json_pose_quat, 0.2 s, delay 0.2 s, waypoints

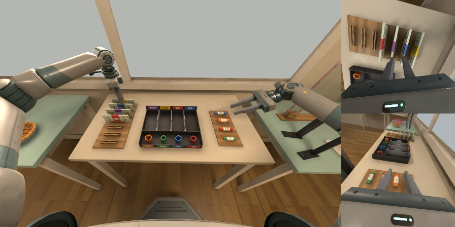R 600 -366 121, 1 87 -50, 100 -1 0, 44. L 673 302 122, 0 0 -100, 94 34 0, 26. Base. Head 0 47. Camera 136 -1 581, 68 0 -73, 0 -100 0
{"right": {"position": [0.600, -0.366, 0.121], "rotation": [0.352, -0.615, -0.608, -0.357], "gripper": 0.044}, "left": {"position": [0.673, 0.302, 0.122], "rotation": [0.001, -0.575, -0.818, 0.002], "gripper": 0.026}, "base": [0.000, 0.000, 0.000], "head": [0.002, 0.814]}

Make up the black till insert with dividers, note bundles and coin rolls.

{"right": {"position": [0.600, -0.366, 0.120], "rotation": [0.351, -0.616, -0.609, -0.356]}, "left": {"position": [0.695, 0.365, 0.118], "rotation": [0.002, -0.701, -0.713, 0.001]}, "base": [0.000, 0.000, 0.001]}
